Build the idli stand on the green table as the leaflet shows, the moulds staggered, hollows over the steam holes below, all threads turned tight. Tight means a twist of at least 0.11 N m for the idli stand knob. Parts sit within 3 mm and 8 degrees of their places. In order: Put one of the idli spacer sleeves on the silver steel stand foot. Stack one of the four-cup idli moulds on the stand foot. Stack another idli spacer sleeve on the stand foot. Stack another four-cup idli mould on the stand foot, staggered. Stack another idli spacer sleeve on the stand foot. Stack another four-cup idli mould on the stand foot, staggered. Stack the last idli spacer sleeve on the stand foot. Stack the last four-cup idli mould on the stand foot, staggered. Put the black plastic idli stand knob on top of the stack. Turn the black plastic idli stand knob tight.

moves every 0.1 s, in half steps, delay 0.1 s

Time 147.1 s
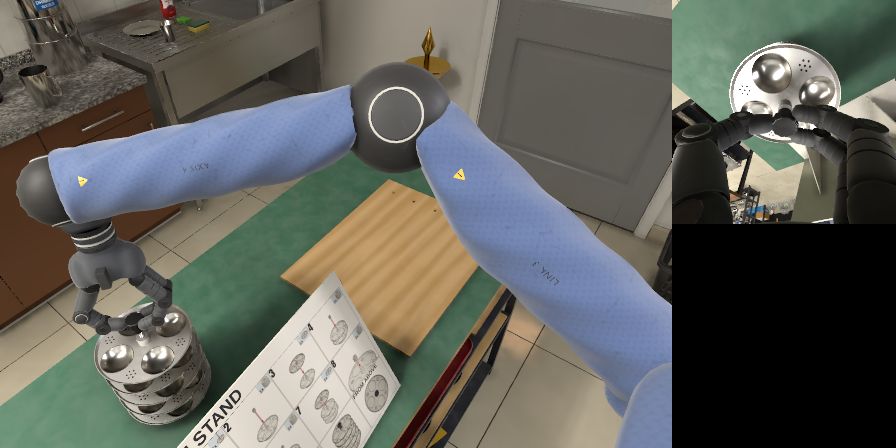C543 R405668372505598483596500528019t500477658i515519660m485519659e515566364

R503502493
R501504492
R501504492
R501504496
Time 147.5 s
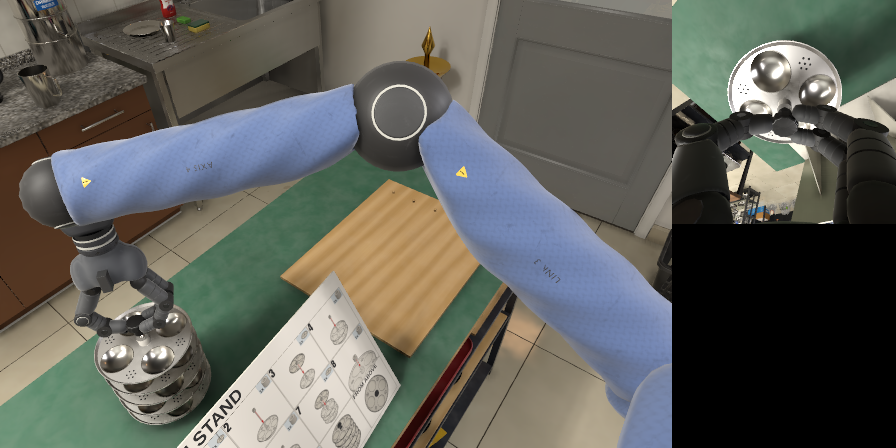C543 R405669372505598483596500528019t500477658i515519660m485519659e515567365

R502504500
hold
hold
Rt500512495i500488494m500490495
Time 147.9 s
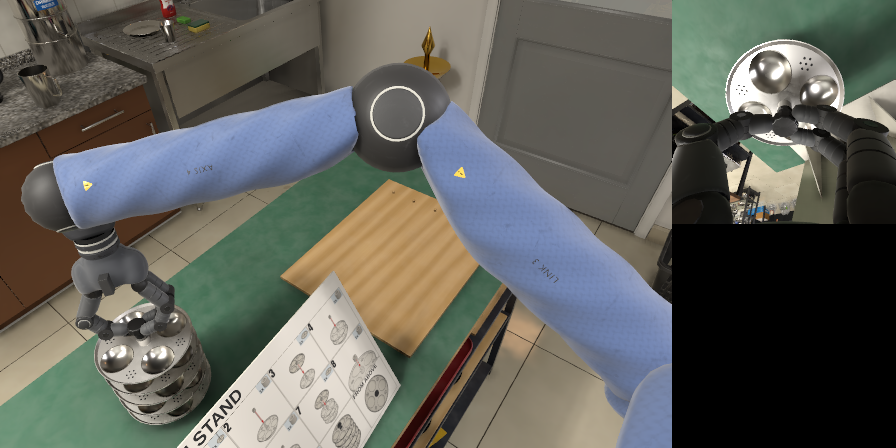C543 R405670372505598483596500528019t500477658i515518660m485519659e515567366

Rt500511496i500489495m500491496
hold
R500500498t500511495
R500504498500504500500
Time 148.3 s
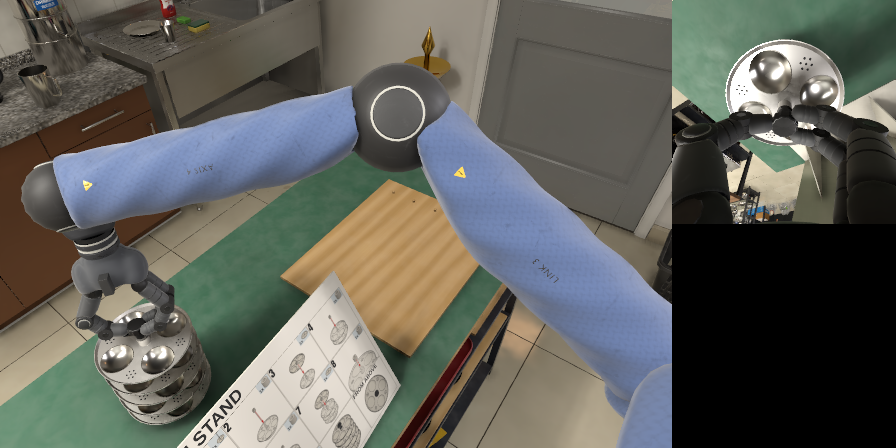C543 R405670372505598483596500528020t500477659i515518660m485519659e515567366

R500504498500520500500
R502502500500542500500
R502502502500568500500t500513494i500487494m500488494
R502502502500588500500
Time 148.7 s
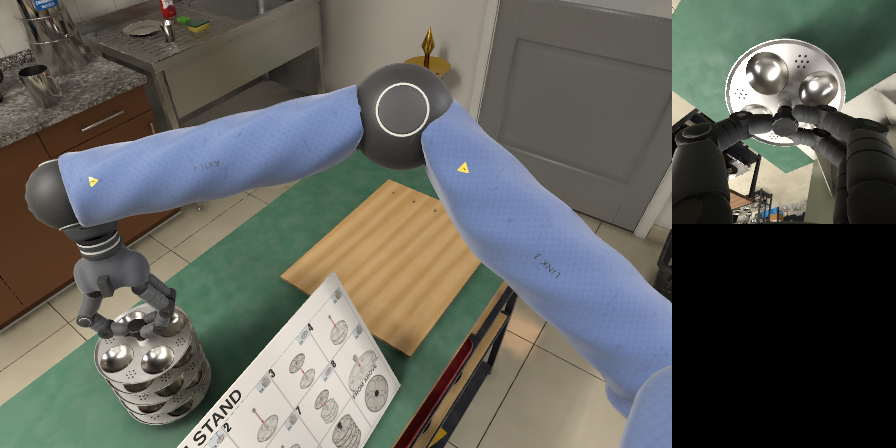C543 R405670371502598483599500513020t500477658i515518660m485519659e517569370

R502502502500596500500
R502500502500596500500
R502500502500594500500
R502502500500594500500
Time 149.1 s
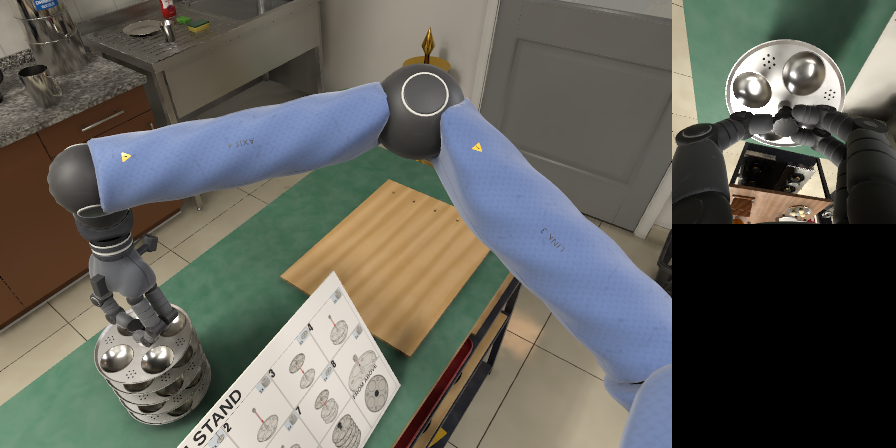C543 R405671372491599485587500451019t500477658i515518660m485519659e524577385

R502500502500596500500
R502500502498596500500
R502500500500596500500e498522512
R502500500500598500500
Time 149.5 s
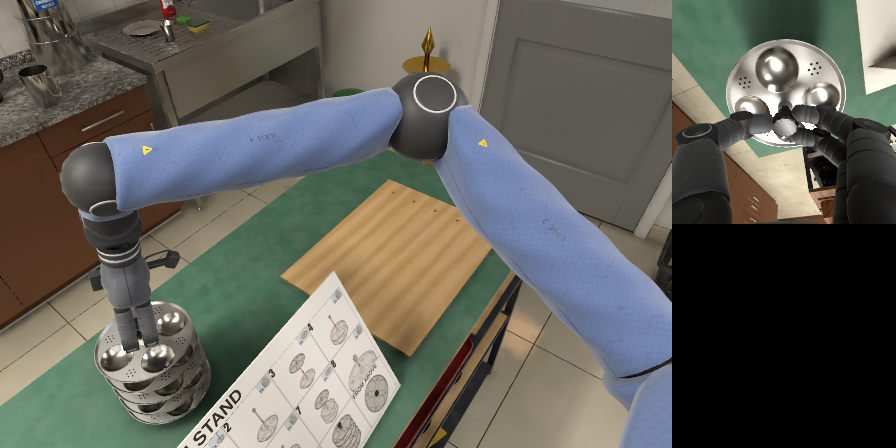C543 R405671372484599494536500407019t500477658i515518660m485519659e528583392

R502500498500596500500
R502500500500590500500e480510488
R502502498502588500500e479482470
R502502498502590500500e479454449
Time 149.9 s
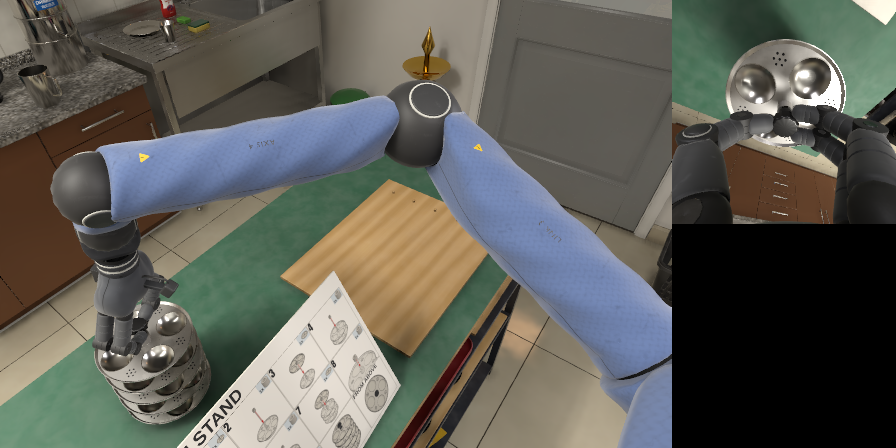C543 R406671372484599504470499405019t500477658i515519660m485519659e525585392

R502502498502590500500e479436431
R502502500500592500500e475432418
R504502501500592500500e471444419
R504502503502592500500e467458418
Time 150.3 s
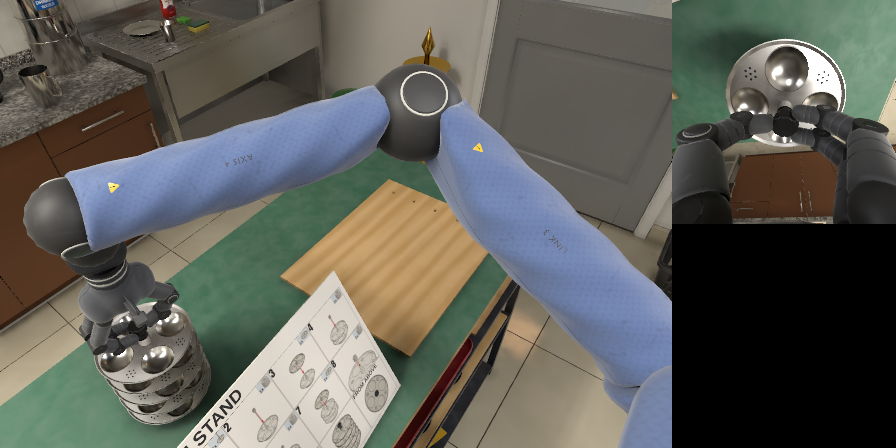C543 R406671372491599514418500442019t500477658i515518660m485519659e521572378

R504502503502594500500e462472422
R504502501502598500500e459484425
R504502501500600500500e457498435
R504502501500600500500e454518451
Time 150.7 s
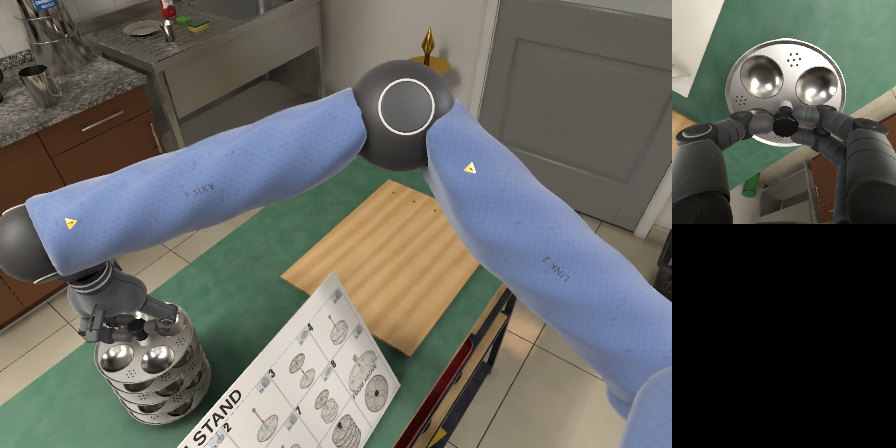C543 R406671372502599517400501506019t500477658i515518659m485519659e514565361

R504502503502598500500
R504502501502582500500e459558502
R506502501500554500500
R506502503500524498500
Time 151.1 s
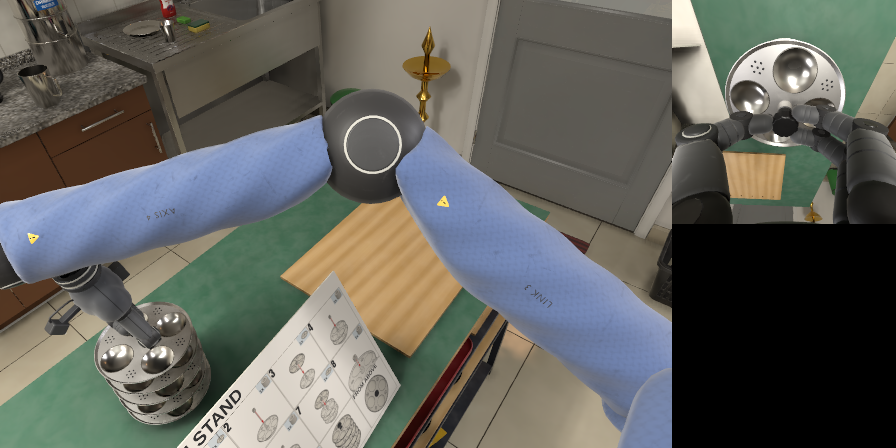C543 R406671372512599513426500567019t500477658i515518659m485519659e506571356

hold
hold
hold
Rt500512495i500489495m500490495
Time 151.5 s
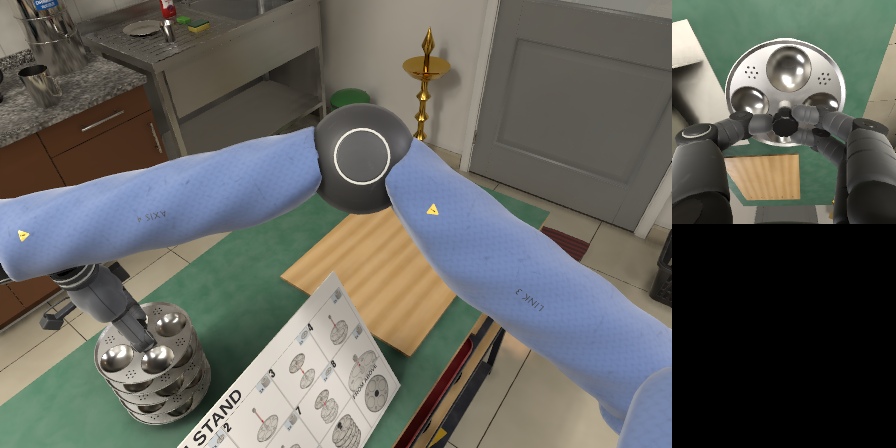C543 R406671371514598511433501574019t500477658i515518659m485519659e504573355

Rt500505498i500495498m500495498
R506502501t500499500i500500501m500500501
Rt500498500i500501500m500502500
Rt500497500i500503500m500503500
Rt500497500i500504500m500504500
Rt500494500i500509500m500508500
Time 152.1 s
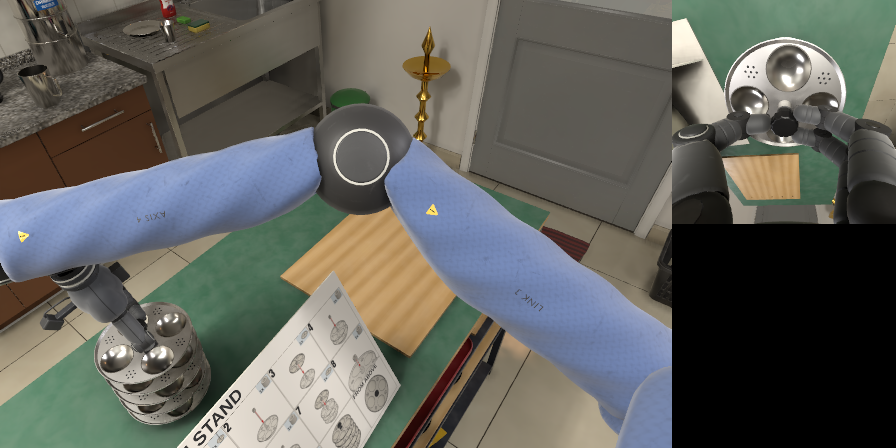C543 R406671372514598512433501574025t500474658i515521659m485521659e504573355

Ri500509500
Rt500498500m500505500
Ri500502501
hold
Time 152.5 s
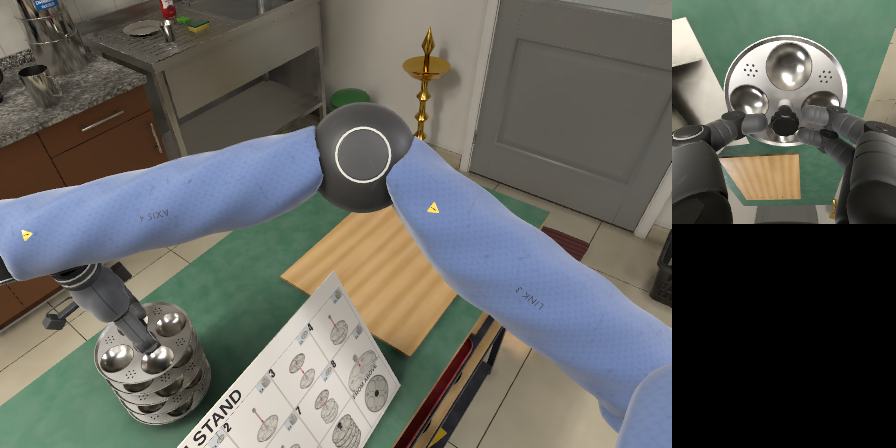C543 R406671372514598511433501574037t500469658i515530660m485528660e505573356

Rt500501501
Ri500499500
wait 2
R501496496496480499500
R501494496492454499500
R500494498489424496500e510472488
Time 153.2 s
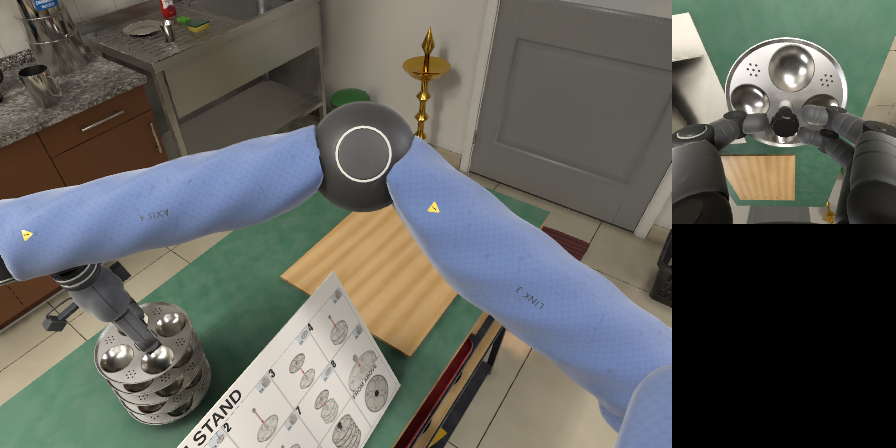C543 R406671372513599511426502567036t500470659i515529660m485528660e505573356

R502496500485404495500e514464482
R502496498483394495500
R502498500482392497500e520472494
R502498502486400497500
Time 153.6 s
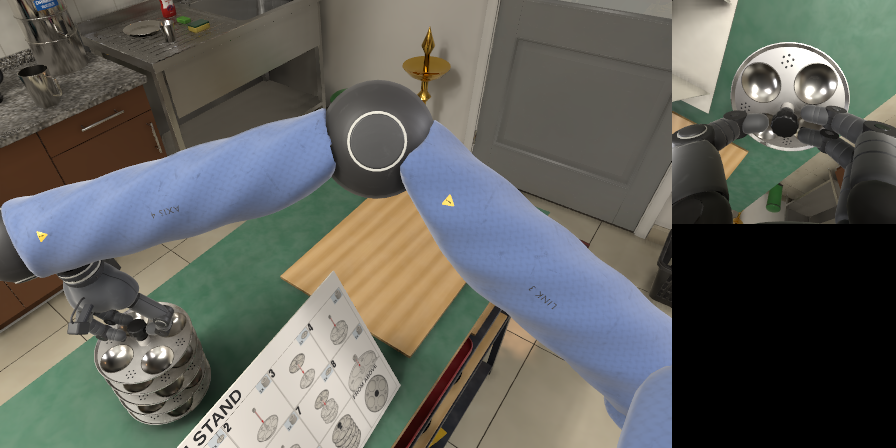C543 R406671372510599508401510503036t500470659i515529660m485528660e508566353

R502498500488408498500
R500496498488408500500
R500498500488400500500
R500496500489400502500
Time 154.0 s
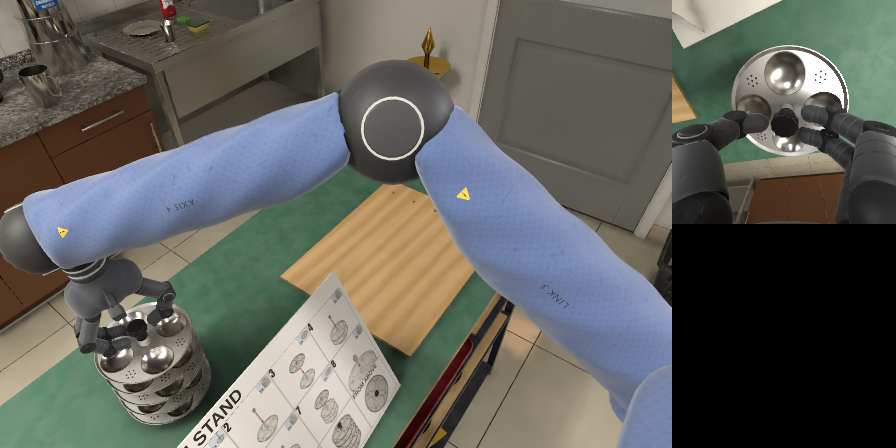C543 R406671372507600505422509437036t500470659i515529660m485528660e512560351

R502498498489404502500e514490511
R502496500491410502500
R500498500493412503500
R498496498493414503500
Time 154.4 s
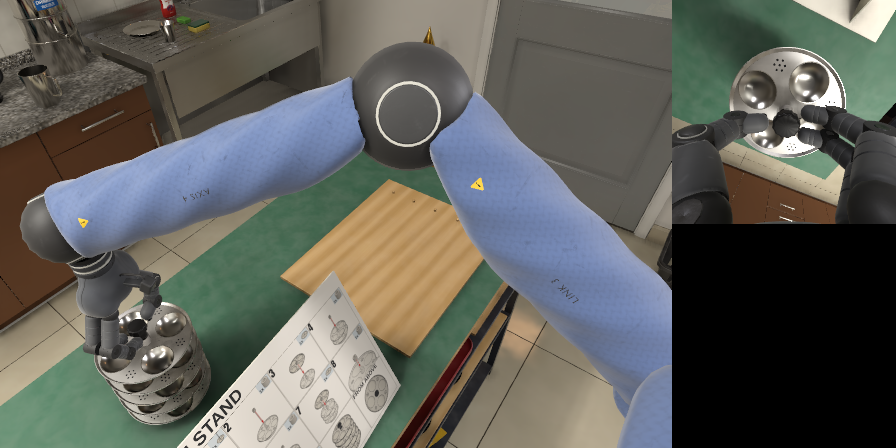C543 R406671372504600502481503402036t500470659i515529660m485528660e516556351

R498498498495414503500e505498505
R498498498495414503500e504502511
R500498498497412504500e502502509
R500496498498412502500e500502502
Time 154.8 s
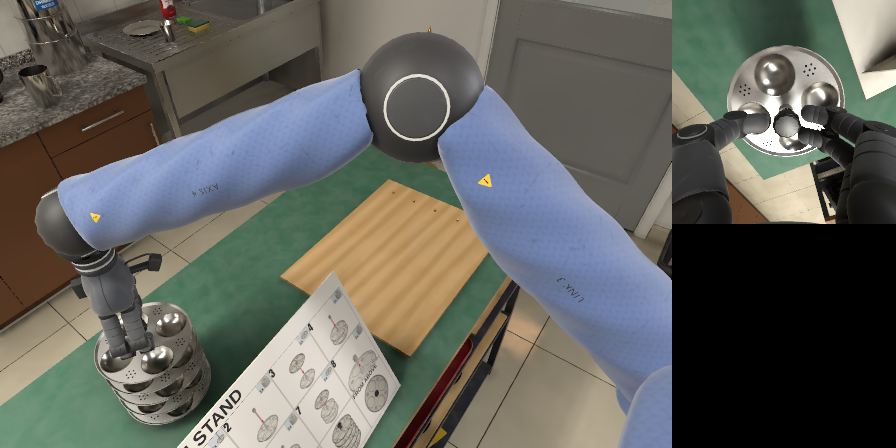C543 R405671372501600500543499410036t500470659i515529660m485528660e518553350

R501496496500412500500e496504501
R499498496500414500500e494506501
R499498496500414500500e495506503
R500498498500412500500e495508503
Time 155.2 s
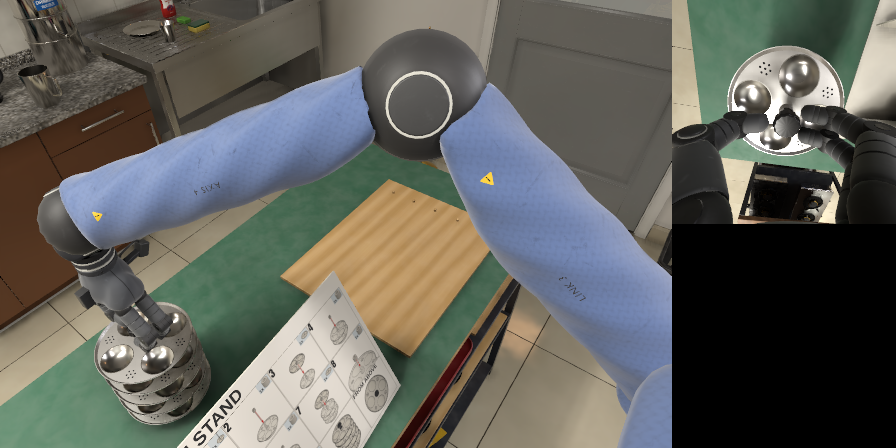C543 R405671372501600500588499453036t500470659i515529660m485528660e518553350

R501498496500412500500e495508503
R501498496498412500500e495508503
R501496496498414500500e496506501
R503496496500414500500e496504501
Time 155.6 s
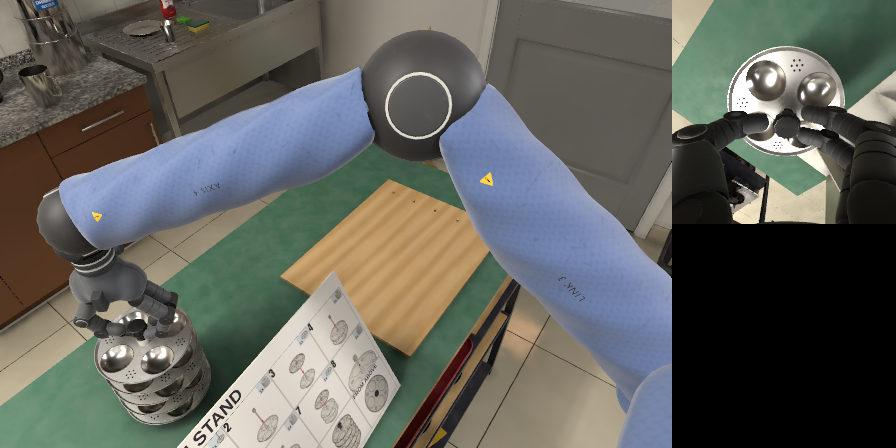C543 R405671372501600499599499516036t500470659i515529660m485528660e518553350

R503498496500412500500e495506503
R503498496500412500500e497506506
R503498496500412500500e497508506
R503498496500412500500e497506504
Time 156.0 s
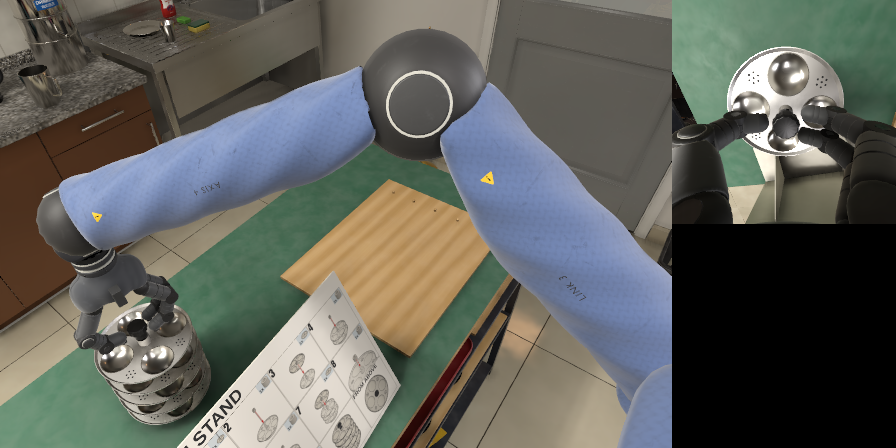C543 R405671371501600500570500572036t500470659i515529660m485528660e518553350

R503498496500412500500e496506501
R503498496500416500500e496504499
R503498496498426500500e496506501
R502496498498442500500e495508507
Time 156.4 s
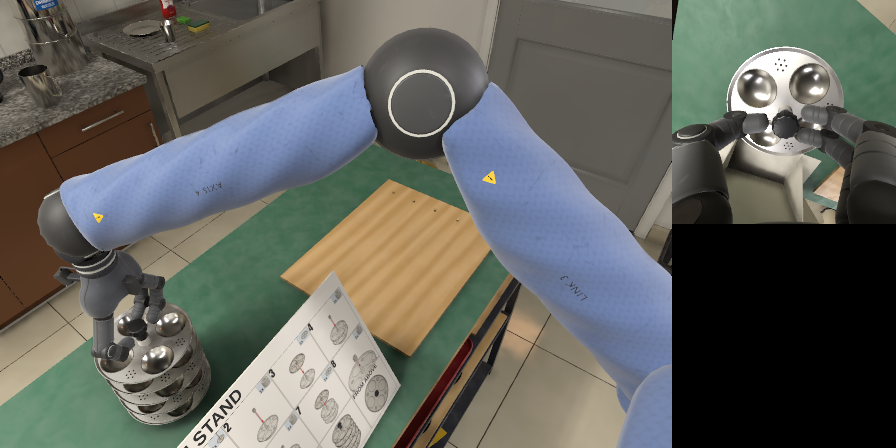C543 R405671371501600500515500599036t500470659i515529660m485528660e519552350

R502498498500466500500
hold
hold
R500496498
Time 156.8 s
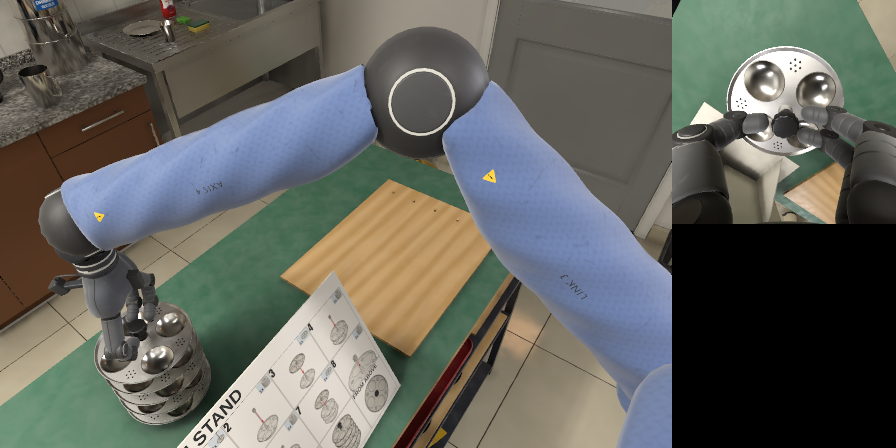C543 R405671371501600500494500600036t500470659i515529660m485528660e519552350

hold
hold
Rt500508500i500491500m500492501
Rt500512500i500488500m500489501
Ri500488500m500488500
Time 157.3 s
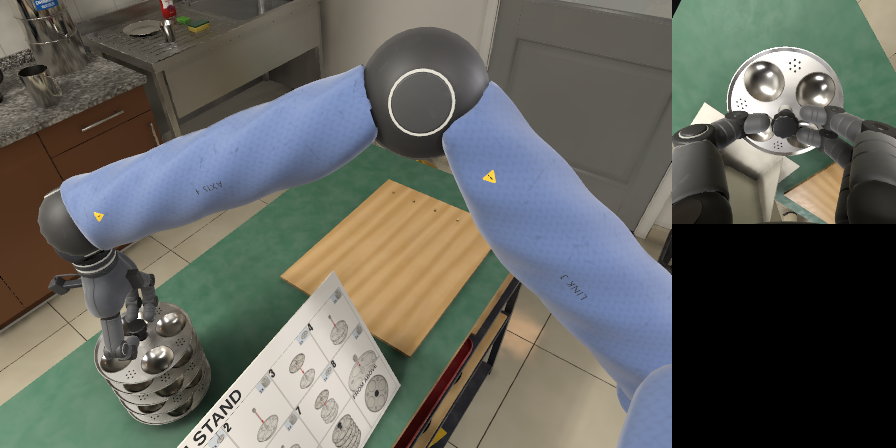C543 R405671371501600500494500600029t500474659i515525660m485525660e519552350

Rt500497499i500501499m500500499
Rt500502496i500498497m500497496
Rt500508493i500494495m500493494
Rt500512493i500491495m500490495
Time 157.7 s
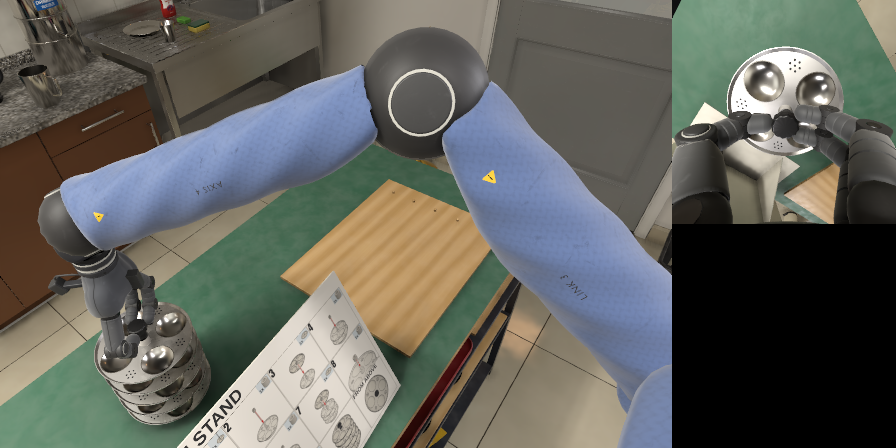C543 R405671371501600500494500600023t500476658i515521659m485521660e519552350

hold
R500494498500522500500t500513494i500490496m500489496
R500494498500564500500t500513494
R500494498500596500500t500513494i500490497m500488496
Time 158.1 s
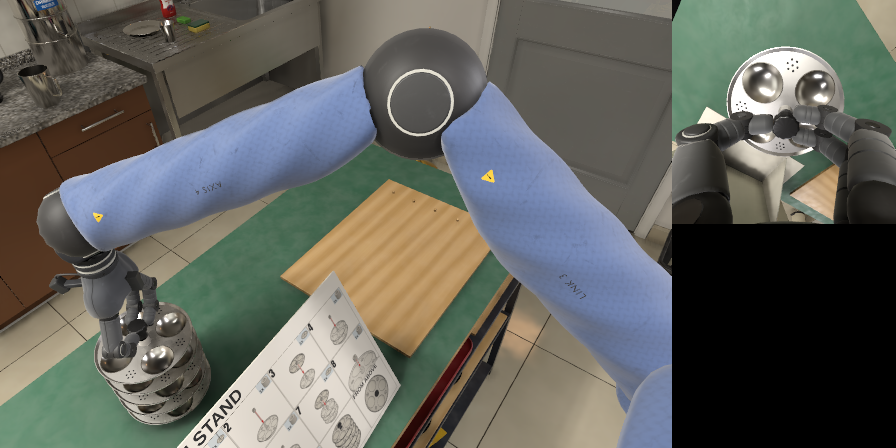C543 R405671371501600500506500600020t500478657i515519659m485521659e519553351

R500496500502606500500t500513494i500489496m500487495
R500496500502606500500e488542542
R500496498500606500500
R500496500500606500500
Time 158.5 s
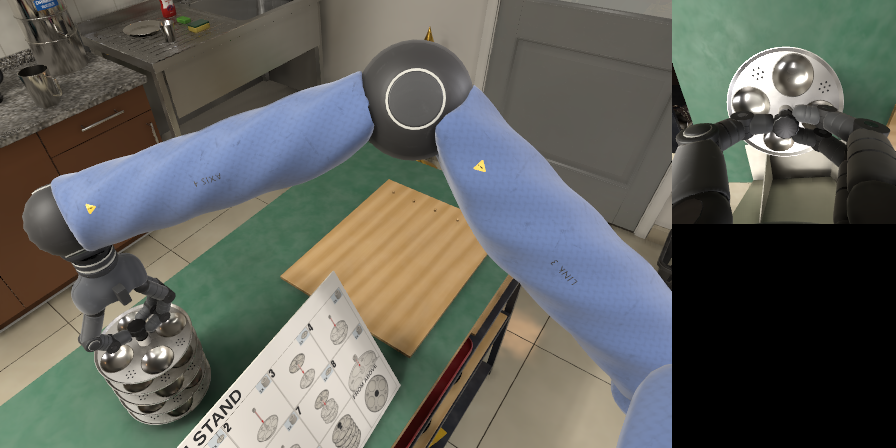C543 R405671371500600500573500568020t500478658i515519660m485520660e518559359

R500496500500606498500
R500496500502606498500
R500496500502606498500
R500496500502606500500
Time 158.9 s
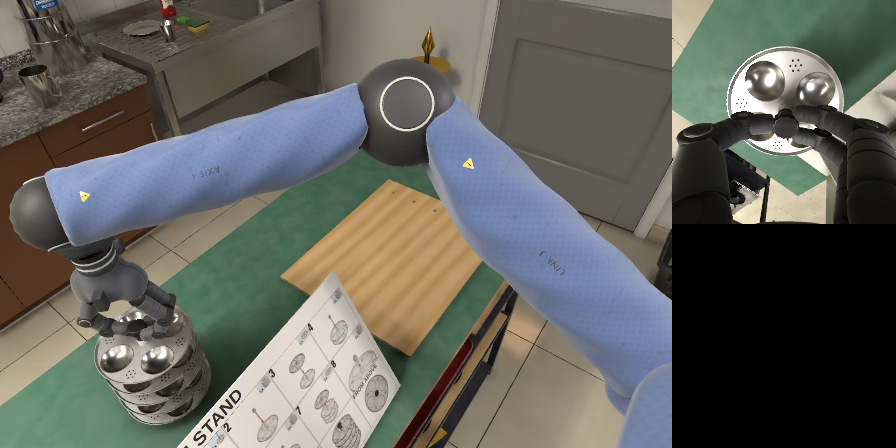C543 R405671372500600500600500497020t500478658i515519660m485520660e517567367

R500496500500606500500
R500496500500606500500
R500496500500606500500
R502496498500604498500
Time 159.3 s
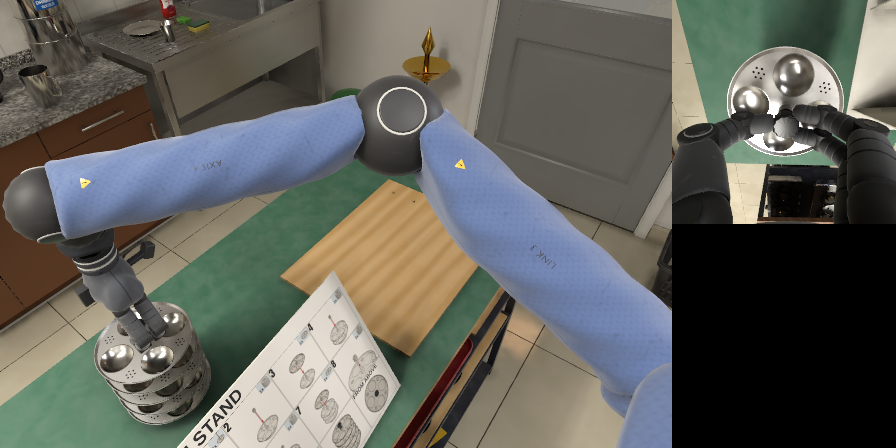C543 R405671372500600499569499428019t500478658i515519660m485521660e516575374

R502496498502600498500e488528508
R500496498502598498500e490518500
R500496500502596500500e494510499
R500496500500596500500e494506497
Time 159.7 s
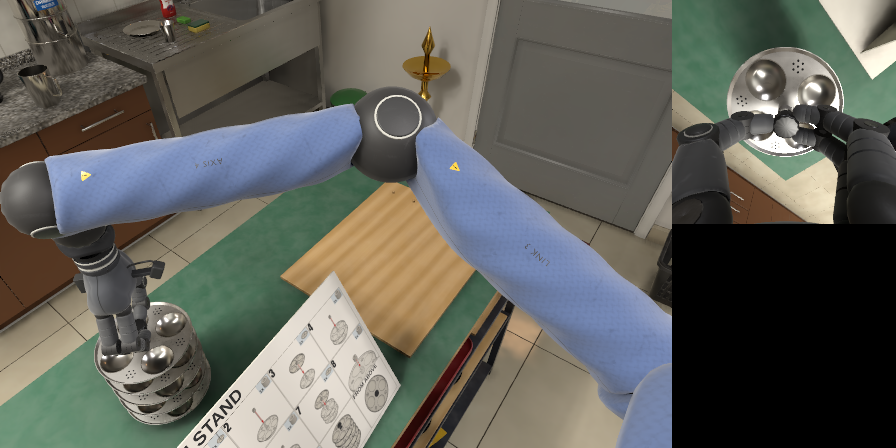C543 R406671372501600500503500400020t500478658i515519660m485521660e515580377

R500496498500596500500e494504497
R500496498502596500500e494504497
R502496498502596500500e494502497
R502496498500596500500e494504497
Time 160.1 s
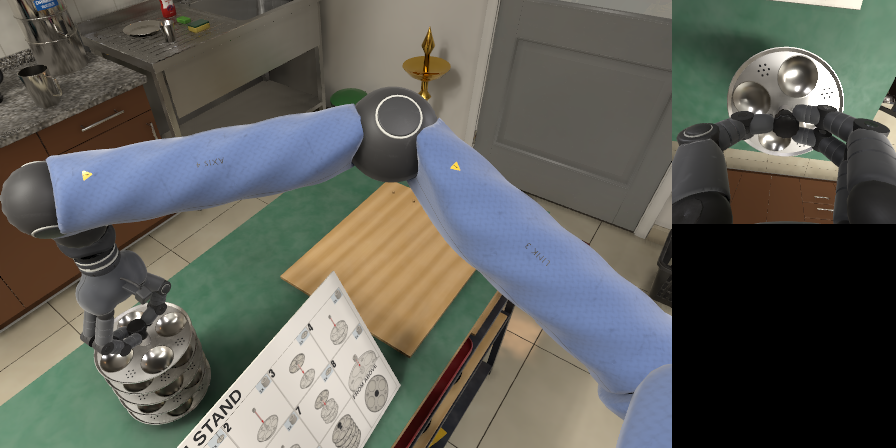C543 R406671372500600500438500421020t500478658i515519660m485520660e515580377

R500496498500596500500e494504497
R500496498500598500500e494504497
R500496498502596500500e494504497
R500496498502596500500e495504495
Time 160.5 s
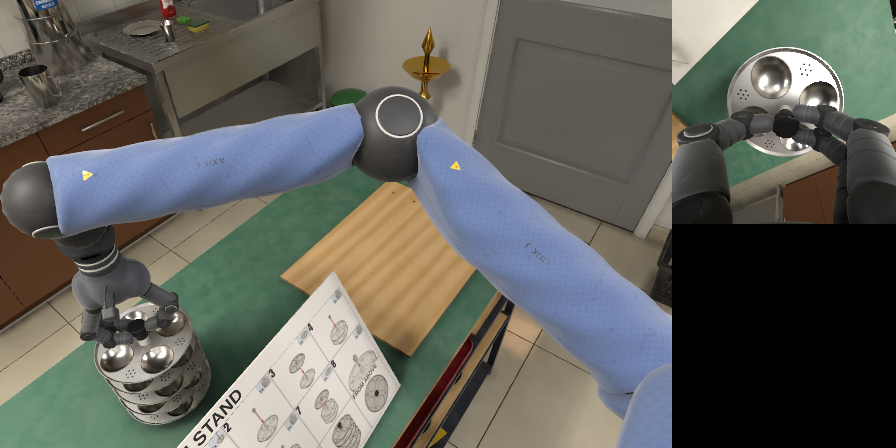C543 R406671372500600500402500481020t500478659i515519660m485520660e515580378

R500496498500596500500e493504495
R500496498500596500500e494504497
R500496498500588500500e494504497
R500496498500554500500
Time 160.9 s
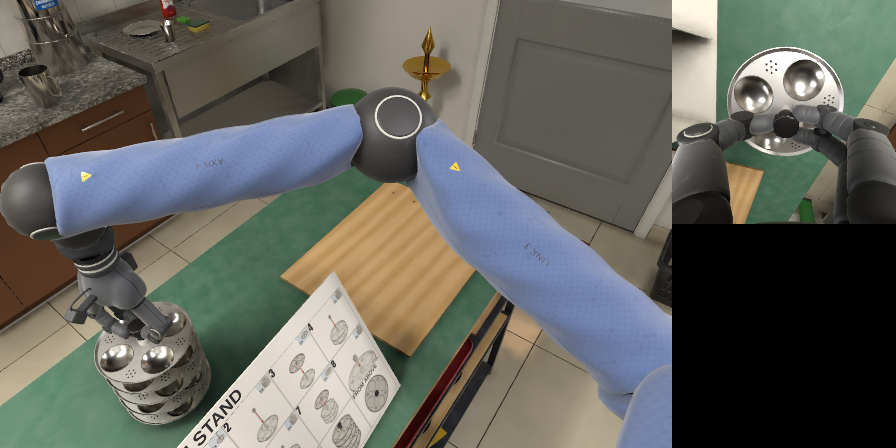C543 R406671371501600500412501548020t500478659i515519660m485520660e515580377

hold
R502496500500502500500
hold
Rt500510495i500492496m500491496
Rt500503499i500497499m500497499
Rt500499500i500501500m500501500
Rt500498500i500502500m500502500
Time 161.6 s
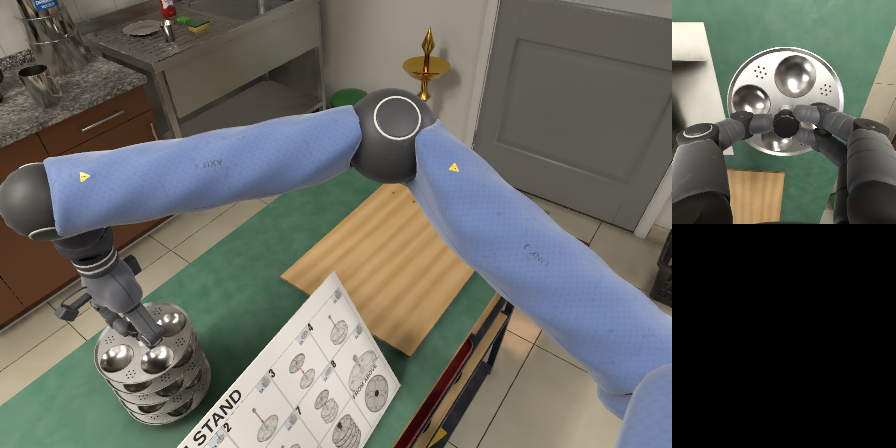C543 R406671371501600500421501562021t500477659i515519660m485521661e515580377

Rt500497500i500503500m500503500
Rt500496500i500505500m500504500
Rt500493499i500508499m500506499
Rt500495499
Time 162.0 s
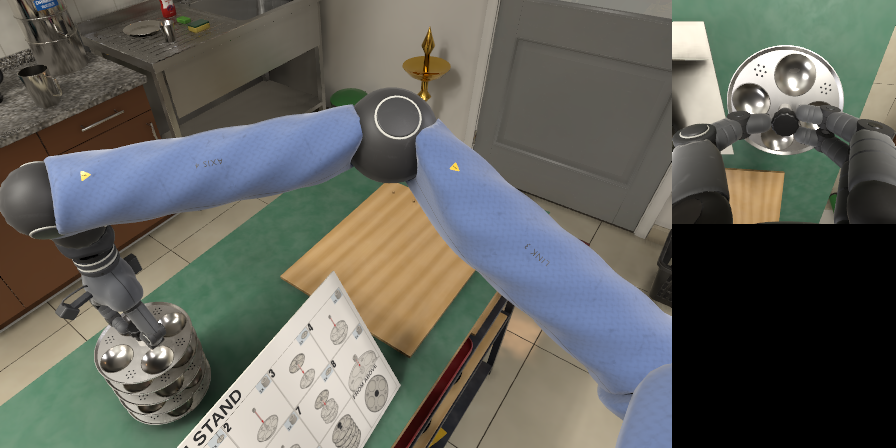C543 R406671371501600500421501561029t500473659i515524660m485524661e515580377

Rt500498500i500504500
hold
Rt500501500
hold
Ri500499500
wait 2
R500498498500458500500e501480484
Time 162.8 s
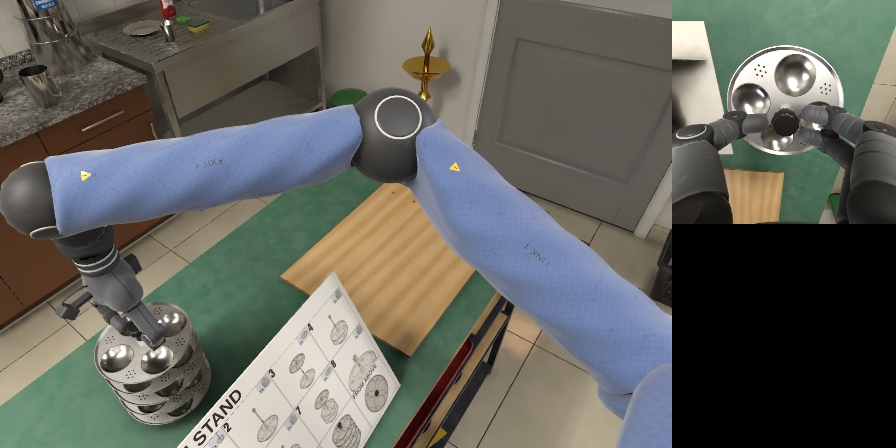C543 R406671371501600500421501561036t500470658i515529660m485528660e515580377

R502498498500414500500
R502496498500394500500e505464474
R502498498498394500500
R500496502500394500500
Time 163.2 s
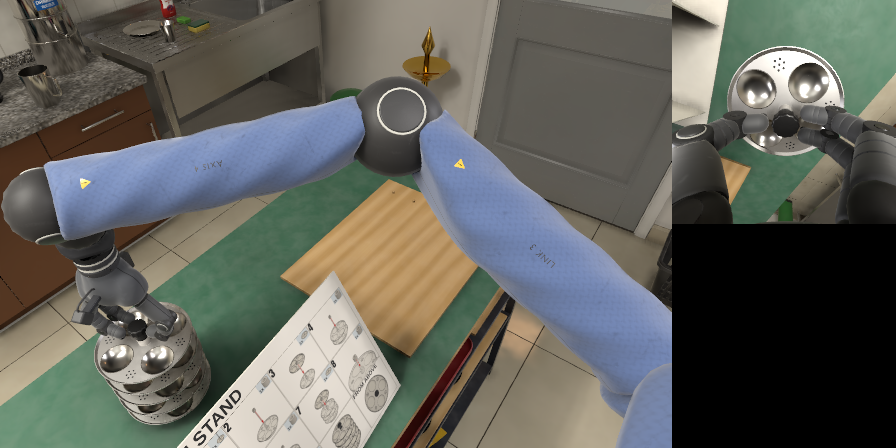C543 R406671371501600500401501516036t500470658i515528660m485528660e516574374

R500498500500394500500e503472474
R500498500500394500500
R500498498498394500500e502470468
R498498498498394502500
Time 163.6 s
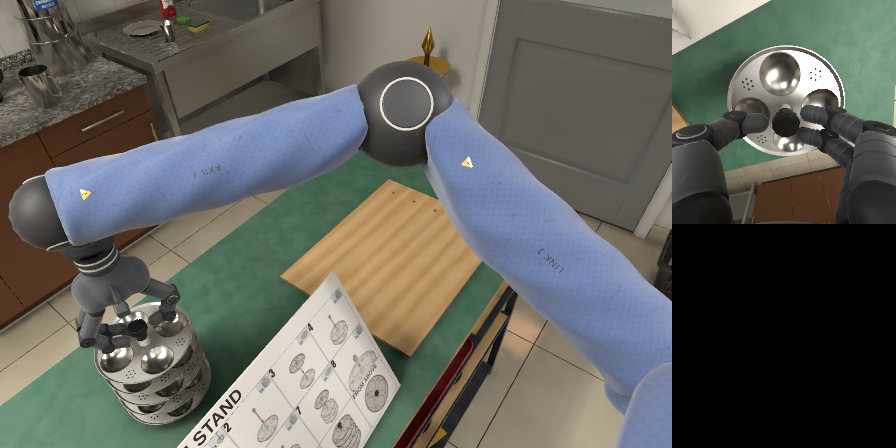C543 R406671372501600500418501442036t500470658i515528660m485528660e517567368

R498498500500394502500
R500498500500394500500e499472461
R500498498500394500500
R499496496500396500500
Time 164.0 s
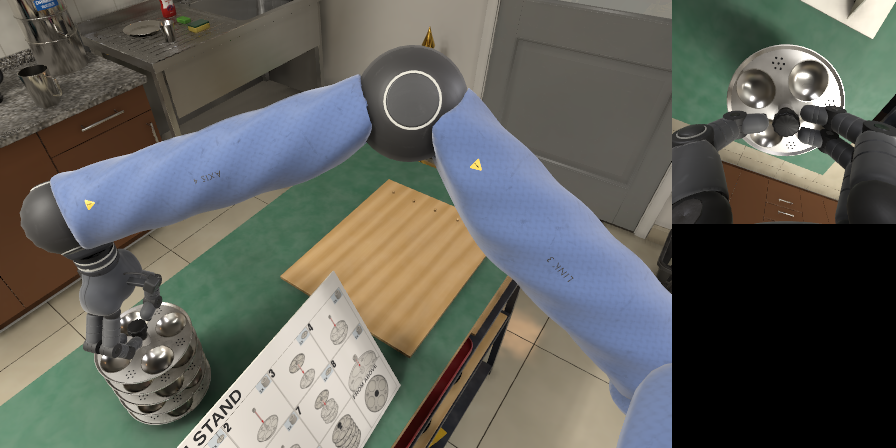C543 R405671372501600500482500402036t500470658i515528660m485528660e518560360

R498496498498396502500
R498498498498402502500e498480465
R500498498500412502500e497486473
R501498496500416502500e496498491
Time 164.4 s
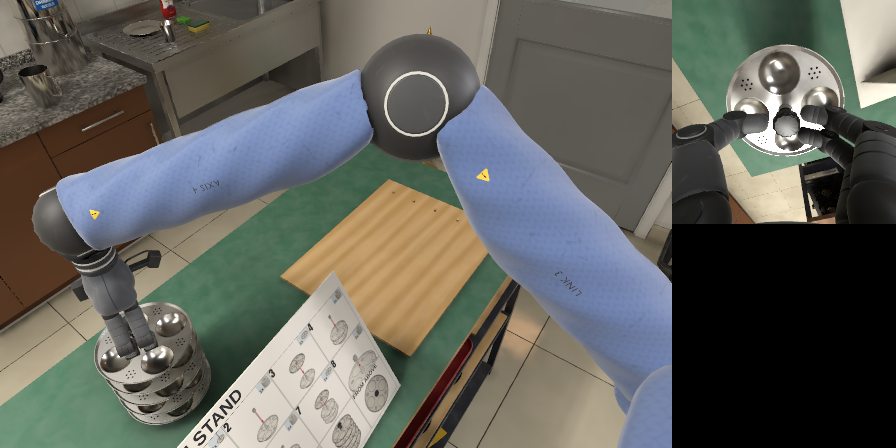C543 R405671372501600499554499416036t500470658i515528660m485528660e518554352

R499496496500416502500e495508507
R500498498500416500500e493506503
R500498498500416500500e494504499
R501496496500416500500e496504501
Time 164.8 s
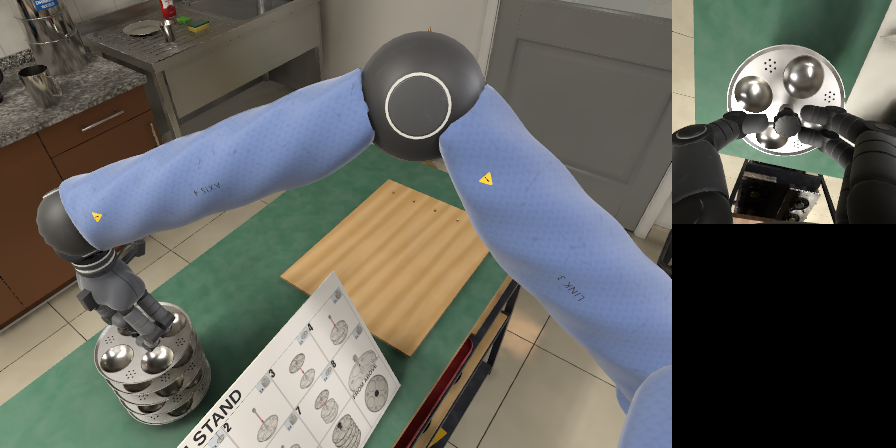C543 R405671372501600500593499463036t500470658i515528660m485528660e518553350

R501496494500416500500e495508503
R501498496500416500500e495508503
R501498496498414500500e495508503
R501498496498414500500e495506503
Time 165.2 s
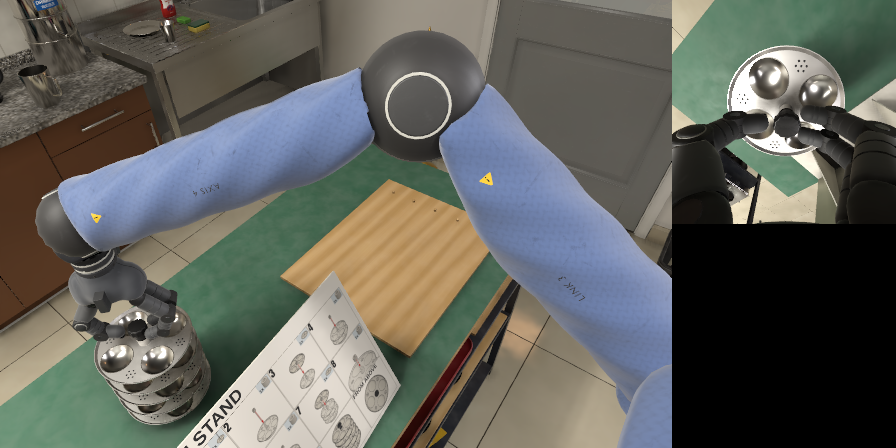C543 R405671371501600500597499524036t500470658i515528660m485528660e518553350

R501498496500416500500e495508505
R503498496500416500500e496504499
R503496496500416500500e498502498
R503496496500416500500e498504502
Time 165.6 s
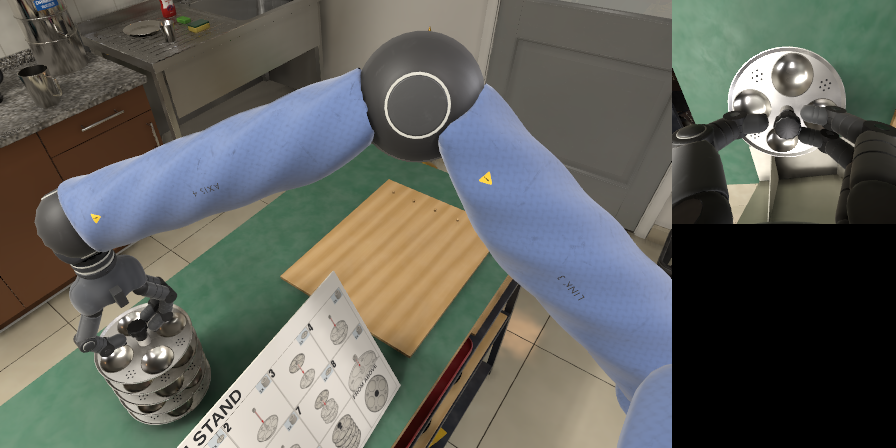C543 R405671371501600500565500576036t500470658i515528660m485528660e518553350

R503498496500416500500e497508506
R503500496498416500500e497508506
R502498498498434500500e497508507
R502496498500466500500
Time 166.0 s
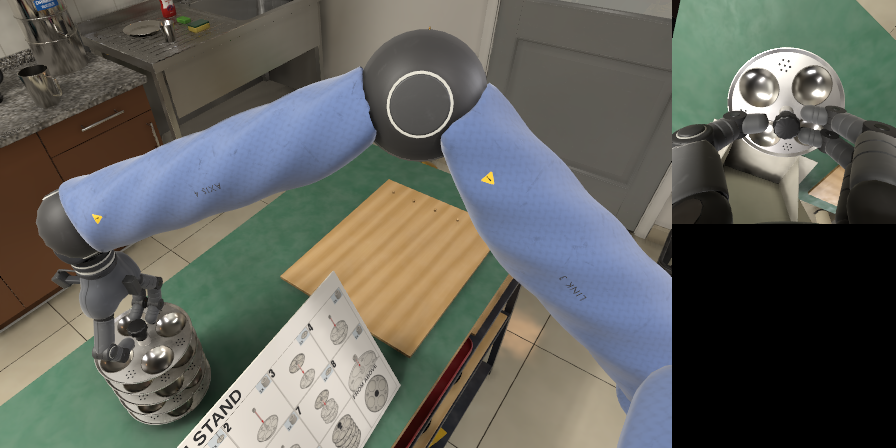C543 R405671371501600500509500600036t500470658i515528660m485528660e518553350

hold
hold
hold
Rt500508500i500492500m500492500
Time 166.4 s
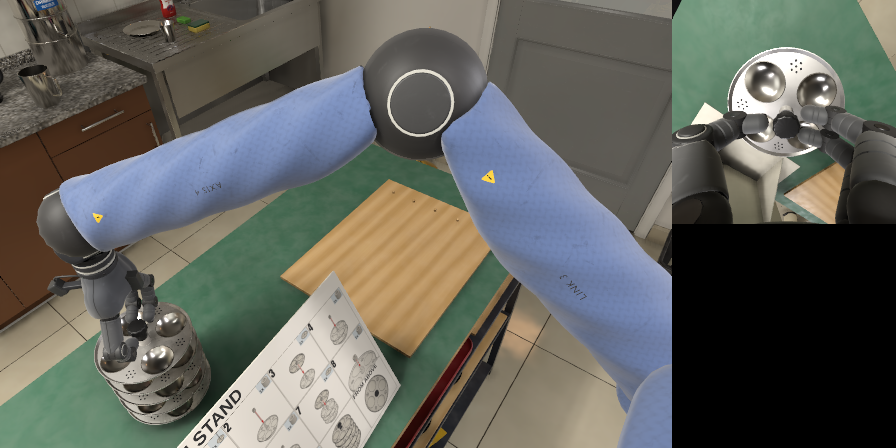C543 R405671371501600500494500600036t500470658i515528660m485528660e518553350

Rt500512500i500488500m500488500
Ri500488500m500488500
Rt500500501i500495500m500501500
Rt500499498i500499498m500497498
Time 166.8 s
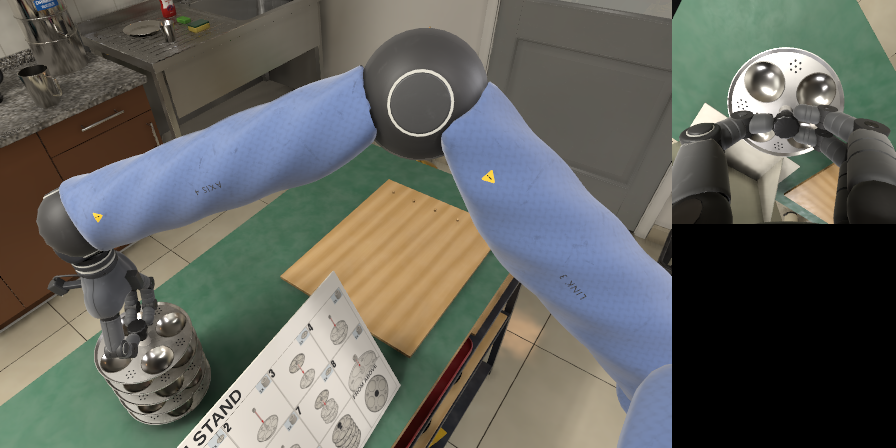C543 R405671371501600500494500600021t500477660i515520661m485522661e518553350

Rt500505495i500495496m500492496
Rt500511492i500490494m500487494
Rt500512493i500489495
R501496496500522500500t500513494i500488495m500486494
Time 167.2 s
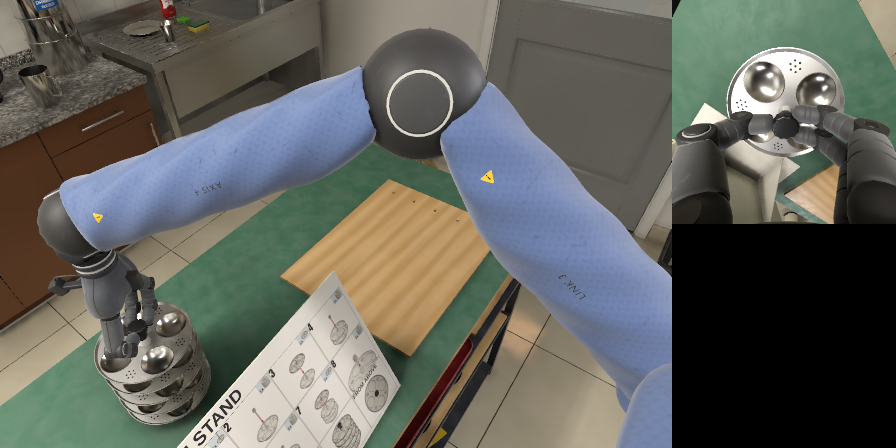C543 R405671371501600500494500600020t500477657i515519659m485521660e518553350

R501496496500564500500
R498496498502596500500
R498496498502606500500
R498496498502608500500
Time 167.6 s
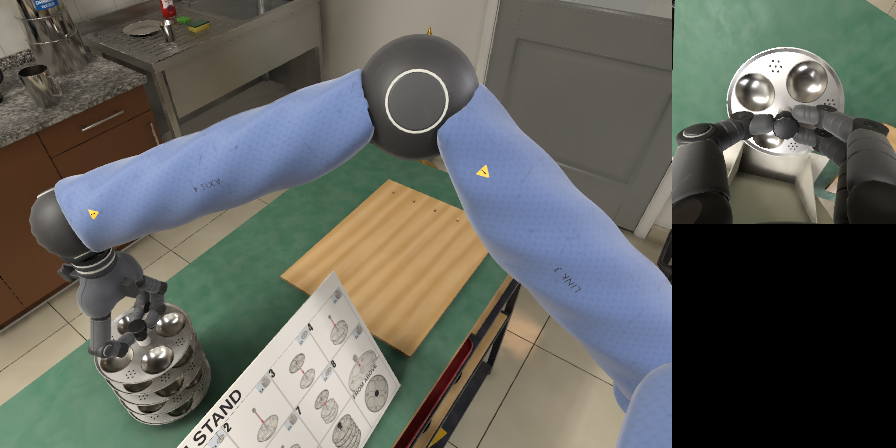C543 R405671371501600500542500591020t500478657i515518660m485521660e518556355

R498496498500608500500
R499496496500608500500
R500496498502606500500
R500496498502608498500
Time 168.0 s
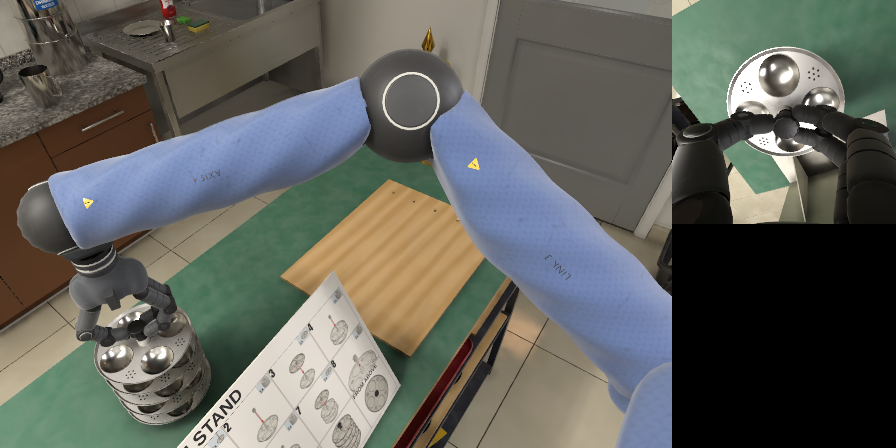C543 R405671372500600499593500536020t500478658i515518660m485521660e517563363

R498496498500608498500
R498496498500608500500
R500496498502608500500
R502496498502608498500
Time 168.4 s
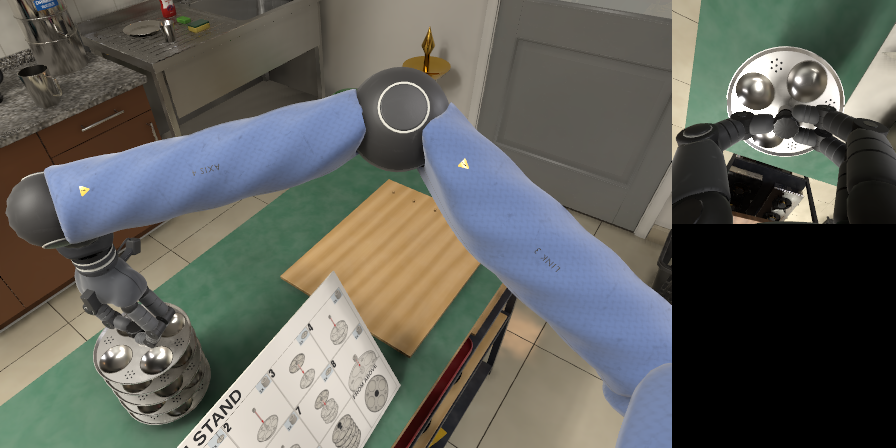C543 R405671372500600499592500460020t500478658i515518660m485521660e516571370

R500496498500606498500
R498496498500604500500
R500496498502602500500
R502496498502600498500e489522504
